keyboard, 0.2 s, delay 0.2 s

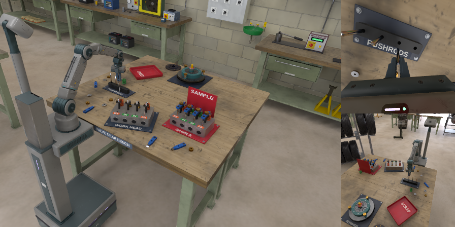R -372 957 1927, 0 100 -1, 99 -1 -16, 7. Base. Camera 2050, 3 55 83, 100 -6 0

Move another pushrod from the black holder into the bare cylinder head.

> r27 s2 x7
